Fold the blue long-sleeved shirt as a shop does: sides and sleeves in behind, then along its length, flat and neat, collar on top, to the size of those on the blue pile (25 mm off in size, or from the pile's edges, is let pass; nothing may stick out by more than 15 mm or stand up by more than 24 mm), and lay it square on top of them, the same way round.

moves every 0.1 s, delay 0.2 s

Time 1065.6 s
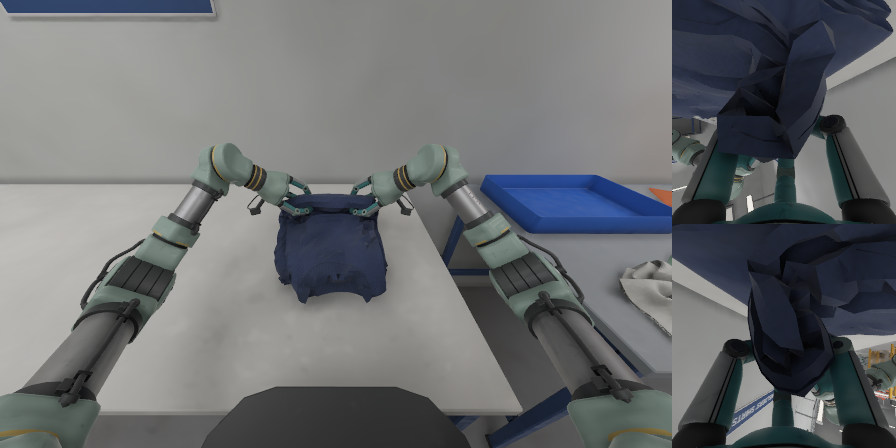C536 R510585388431562537437475426007t500492645i518511649m494500646e582582313 L476585388568562538437525573005t500509646i515490648m494501646e409583310 E500536

R501505514501500500500 L501505514
R501505513 L501505513
R501505513 L500505513
R501505514 L501505513
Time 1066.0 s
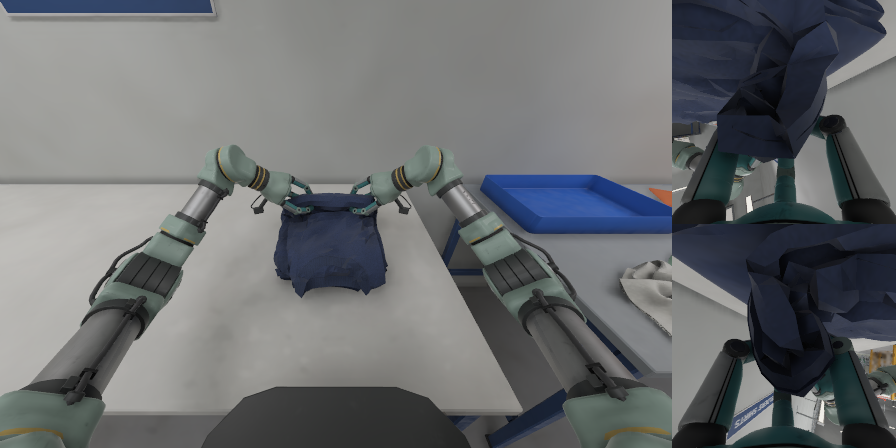C536 R510587393432562538437476426007t500492645i518511649m494500646e579581314 L476587393568562539437524573005t500509646i515490648m494501646e412582311 E500536

R501505514 L501505513
R501505514 L501504514
R502504513 L501503513
R502503512 L502503512
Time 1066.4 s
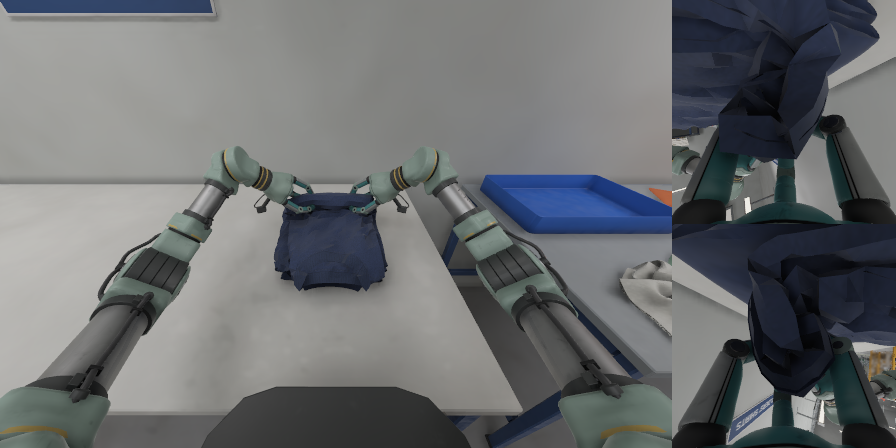C536 R510589398431562538437476426007t500492645i518511649m494500646e576580315 L476589397568562539436524573005t500509646i515490648m494501646e416581313 E500536

R502503510 L501503510
R502503509 L501503509
R502502508 L501502508
R501501507 L501502507
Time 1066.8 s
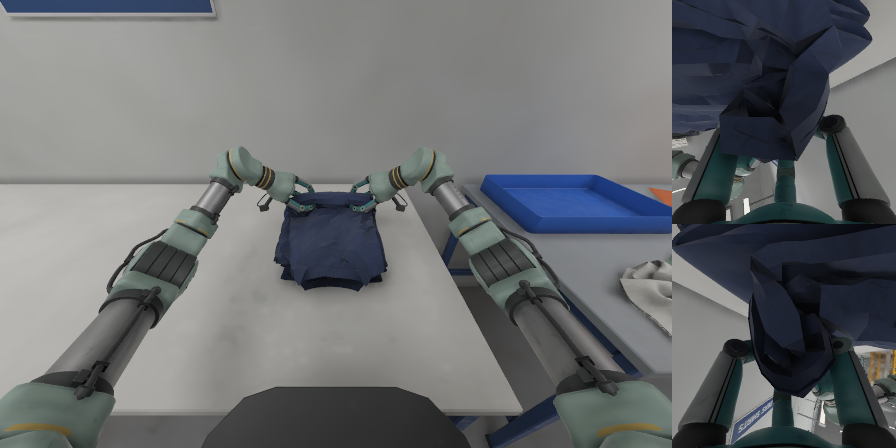C536 R511591402431562538437476426007t500492645i518511649m494500646e573577317 L477591402568562539436524573005t500509646i515490648m494501646e419578315 E500536

hold
R501500502 L501500502
hold
L500498500
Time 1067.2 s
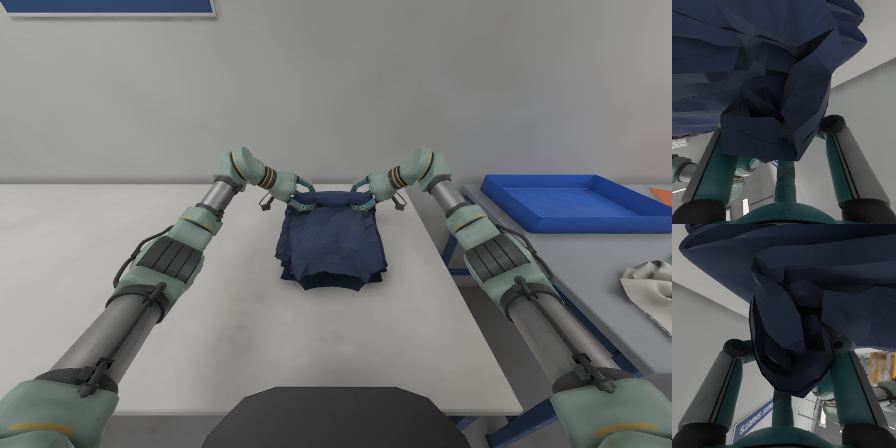C536 R511592405431562538437476426007t500492645i518511649m494500646e570575318 L477592405568562539436524573005t500509646i515490648m494501646e422576316 E500536

R500499499 L500498499
hold
hold
hold
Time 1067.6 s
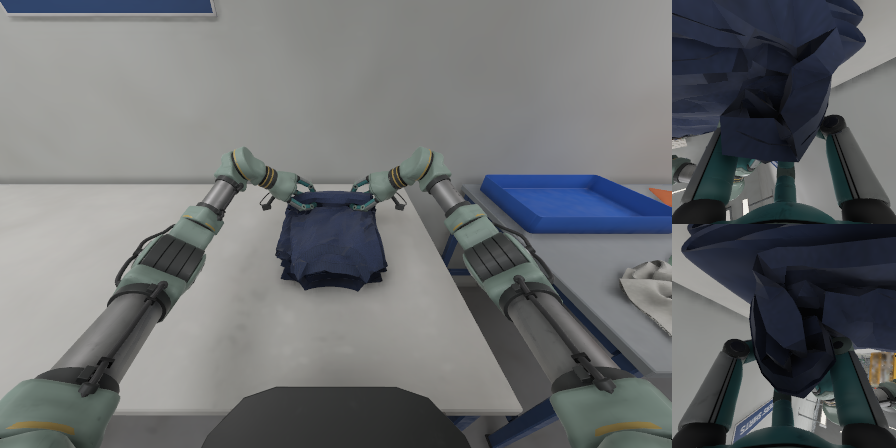C536 R511592406431562538437476426007t500492645i518511649m494500646e570575318 L477592406568562539436524573005t500509646i515490648m494501646e423576316 E500536

R501499500 L500499499
R502499501 L501499501
R503500503 L502500503
R503500505 L503500505
R503501506 L503501506499500500500
R503501506500501500500 L503502506
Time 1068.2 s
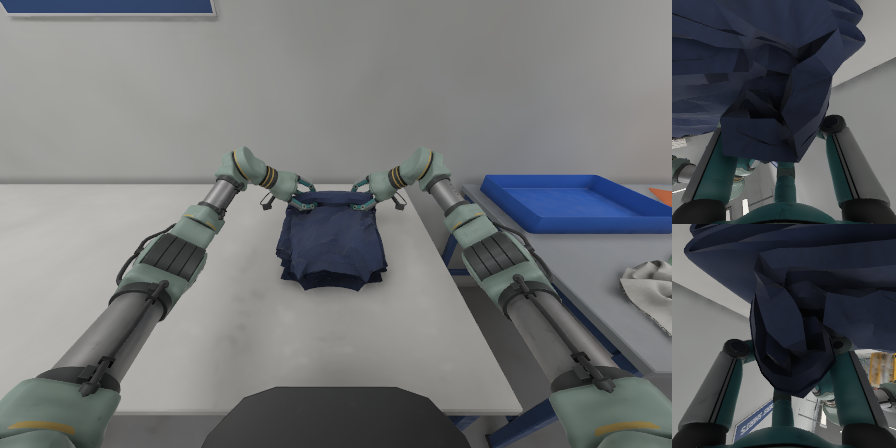C536 R511592406431562538437476426007t500492645i518511649m494500646e569575318 L478592406568562539436524573005t500509646i515490648m494501646e424575316 E500536

R504502506499501500500 L503502506499500500500
R504502506 L503502506
R504502506499500500500 L503502506499500500500
R503502506499500500500 L503502505
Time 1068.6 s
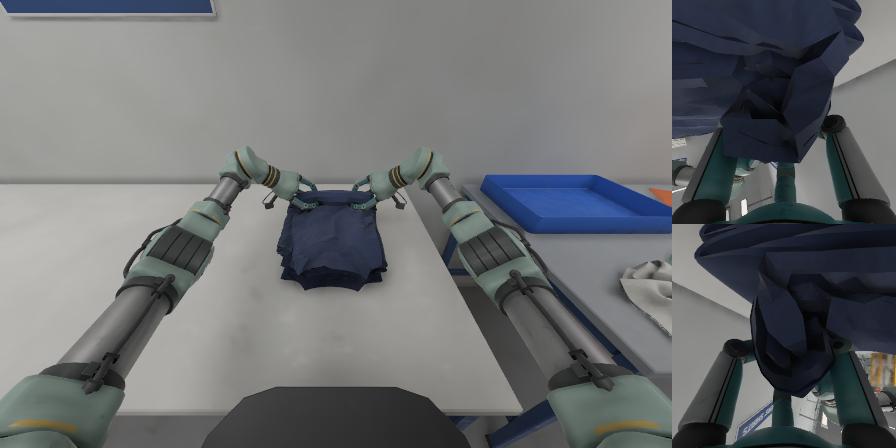C536 R512593409432562538437476426007t500492645i518511649m494500646e567572319 L478593409568562538436525573005t500509646i515490648m494501646e428572318 E500536

R503502504 L503502503499500500500
R502502502 L502501501
L501500499
hold
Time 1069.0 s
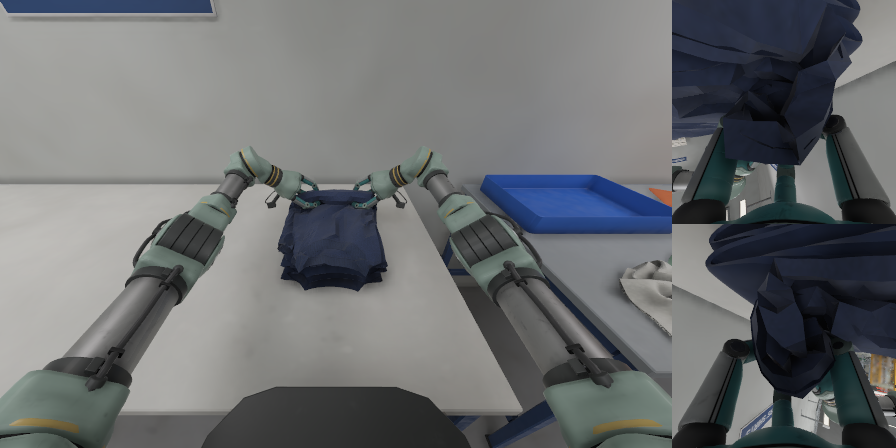C536 R513594412431563537437474426008t500492645i517512649m493500646e561567320 L479594412568563537437526573005t500509646i514490648m494501646e434566319 E500536

hold
hold
L500499496
hold
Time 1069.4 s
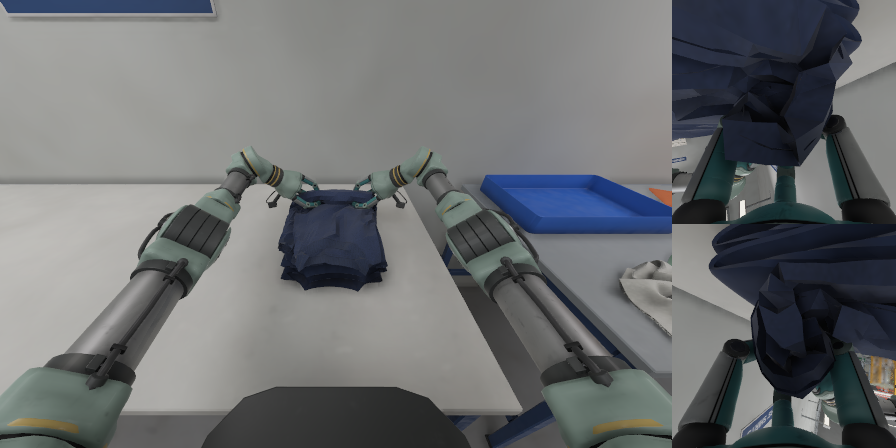C536 R514595413431563537437474427008t500492645i517512649m493500646e560565321 L480595413568563537437526573005t500509646i514490648m494501646e437563320 E500536

hold
hold
hold
hold
hold
hold
hold
hold
hold
hold
Ri471481481
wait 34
R501498498t500512492i475484484m520492485 L500497496501500500500t500487492i476515484m520508485
R501495498502500500500t500493499i493494493m500504496 L500494496502500500500t500506499i494505494m500496497
R500493498504500499500t500473502i514506498m476517501 L500492496503500500500t500527501i516492498m476482501
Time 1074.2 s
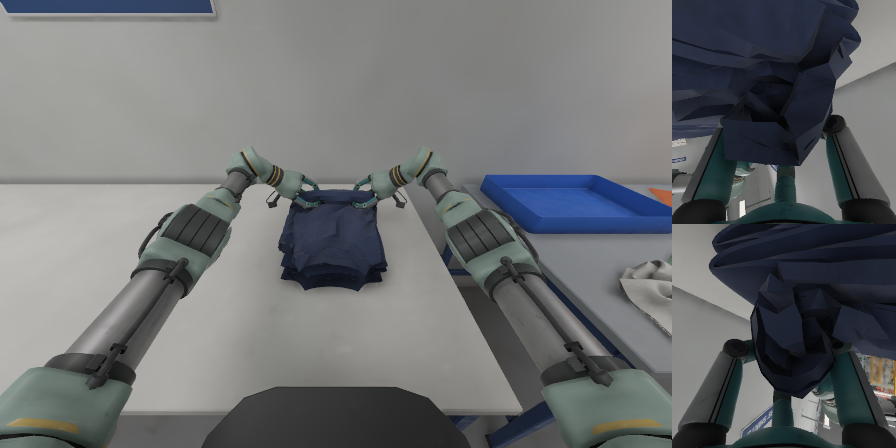C536 R514595413431563537437474427008t500492645i517512648m493500646e560565320 L480595413568563537437526573005t500509646i514490648m494501646e437562320 E500536

R500492498t500468502i521510499m470521501 L500492496504500500500t500532501i524488499m471479501
R500492498504500500500t500470501i523510499m468524500 L501492496504500500500t500531501i526487499m468476501
R500491497504500500500i520508498m478517498 L501491497504500500500t500516499m480486499
R500492497505500500500t500494499i515506498m492506499 L500491498504499500500t500505500i507496500m491494500
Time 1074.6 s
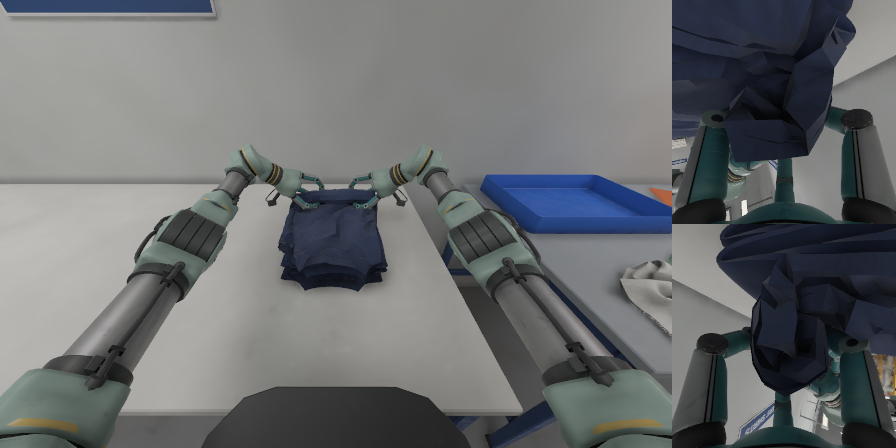C536 R521589417432562539437477426052t500465647i529519647m472514647e568562324 L487589416568562539437524574051t500536647i530482647m473486647e442561323 E500536

R500493498t500499500i511504499m500500501 L500492499504499500500i503499500m499500500
R500493500504500500500t500501500i504501500m502498501 L500493499504500500500i499501500
R500493500504500500500t500506499i490494500m508495499 L500493500504500500500t500494499i492505499m508505499
R500493500504500500500t500512498i481489498m515491497 L500493501504500500500t500490498i485508497m514508497
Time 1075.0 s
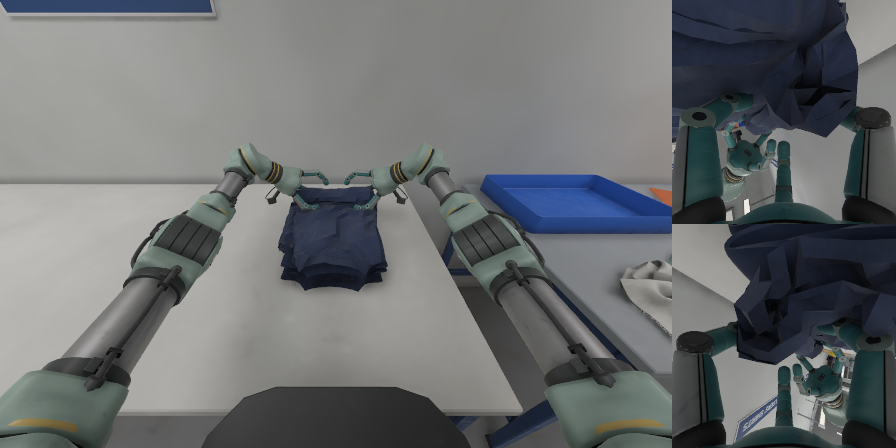C536 R521587418432561541437480425079t500455646i543525645m459524646e570563323 L487587417568560542436520574076t500545647i541476646m460477647e439563323 E500536

R500493501504500500500t500515497i478487496m518489496 L501493501504500500500t500490498i487507498
R500493501504500500500t500510499i486492498m511494498 L501493500504500500500t500505501i505497501m495497501
R499493501504500500500t500506500i494496500m504498500 L500493500504500500500
R500493500504500500500i499499502m500500502 L500494500504500500500m490494502
